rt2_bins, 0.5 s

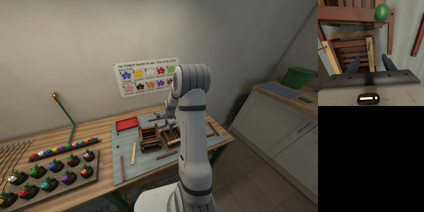R 529 -64 82, 0 0 -100, 99 14 0, 66. Camera 9 131 726, 77 -17 -62, -22 -98 0

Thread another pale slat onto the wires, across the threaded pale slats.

0 120 151 178 128 128 72 102
